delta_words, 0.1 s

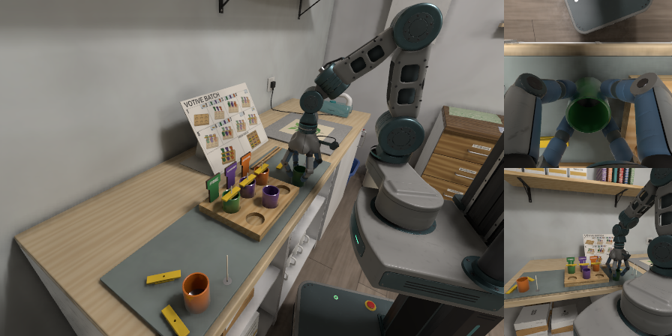R 194 460 745, 0 100 0, -98 0 -22, 48, tips 0 -33 158, 35 0 158, 0 34 158, -34 0 158. Camera 520, 2 52 86, 100 -5 0

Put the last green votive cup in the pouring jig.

R right 0 close 15t500504498i493500498m500492497r510500496
